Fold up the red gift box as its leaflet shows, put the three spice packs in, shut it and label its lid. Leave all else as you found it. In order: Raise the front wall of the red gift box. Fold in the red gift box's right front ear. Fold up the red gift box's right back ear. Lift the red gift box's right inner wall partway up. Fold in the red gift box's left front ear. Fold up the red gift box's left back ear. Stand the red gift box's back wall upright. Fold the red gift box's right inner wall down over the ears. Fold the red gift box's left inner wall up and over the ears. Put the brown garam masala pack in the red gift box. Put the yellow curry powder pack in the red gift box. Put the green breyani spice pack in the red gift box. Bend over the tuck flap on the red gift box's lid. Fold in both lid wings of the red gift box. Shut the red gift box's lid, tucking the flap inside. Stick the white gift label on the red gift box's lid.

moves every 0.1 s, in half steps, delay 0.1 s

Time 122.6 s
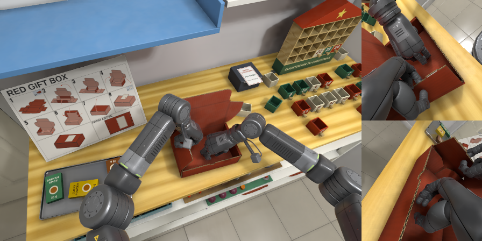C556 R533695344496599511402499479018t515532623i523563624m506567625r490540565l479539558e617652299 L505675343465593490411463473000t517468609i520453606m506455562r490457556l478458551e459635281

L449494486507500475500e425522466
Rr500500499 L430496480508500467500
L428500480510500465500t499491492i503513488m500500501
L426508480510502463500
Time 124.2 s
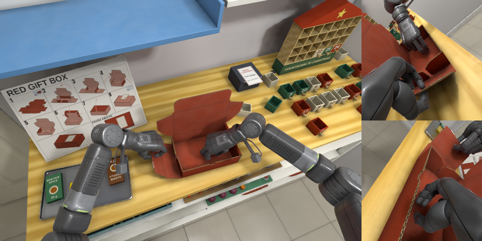C556 R533695344496599511402499478019t515532623i523563624m506567625r490540564l479539558e617652299 L479679335512599504405512471005t517472615i518446618m506459581r490457557l478458551e431651258

L502498502500500500500t500539508i503454508m499439545r500502508l501502506
Lt501526500i505472498m501454519l500501504
Lt501513498i504486497m502478502r500501504l501502503
Lm502488499l500501503
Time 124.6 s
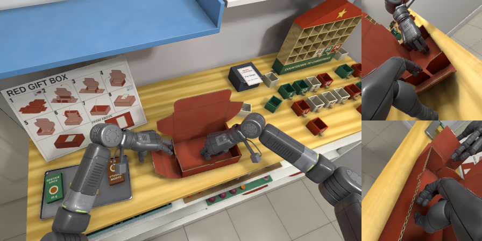C556 R533695344497599511402499479019t515531623i523563623m506567625r490540564l479539558e617652299 L479678335512599504405512471093t516509624i522399626m505403626r490459564l478460557e431651258

Ll500500502
Rt500497501l500500499 Lt500501500m500494500
Rm500499500r500500499 Li500501500m500501500l500500501
L495488489504498500500t500495501i500506500m500507500
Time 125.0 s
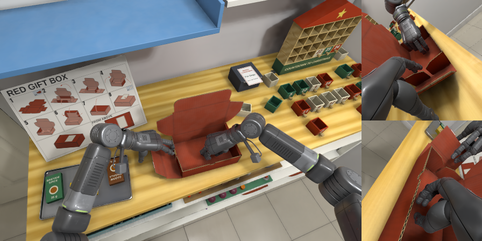C556 R533695344496599511402499479019t515532623i523563623m506567625r490540564l479539557e617652299 L479678335512599504405512472096t515512623i524397625m506394625r490460566l478461559e431651258

L485470470512494499500t500488501i500511500m500512500
L477456455518492498500t500486501m500512500
L477452451520492498500t500489501i500510500m500512500
Rm500501500 L468462460516494498500i500512500m500512500
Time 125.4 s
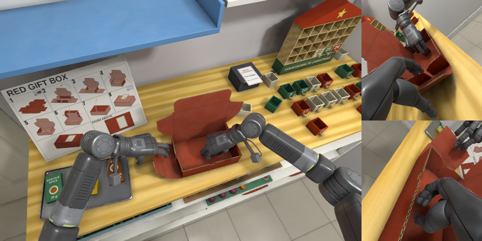C556 R533695344496599511402499479018t515532623i523563623m506566625r490540563l479539557e617652299 L475670327512598516407516469075t515499626i523409625m506409625r490460566l478461560e422652247

Rt500496502l500500501 L452480475509498495500i500512500m500512500
Rr500500501 L445498484503500490500t500498498i500511500m500512500
L451514489501500490500t500493499i500505500m500507500
L467532492501500490500t500491500i500505500m500505500e490508467
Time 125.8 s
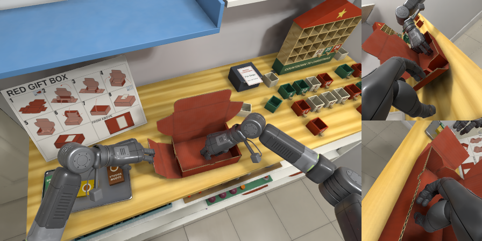C556 R533695344497599511402499479018t515532623i523563624m506567625r490540564l478539558e617652299 L465669323517596521408523468055t515493625i523423626m506423625r490460566l478461560e417652238

L488548499503500488500t500489500m500503500
L511544507506500485500t500499500i500501500m500501500
L533530514506500483500t500494499i500505499m500505499l501500499
L542514517506500481500t500498500i500501500m500501500l501500500
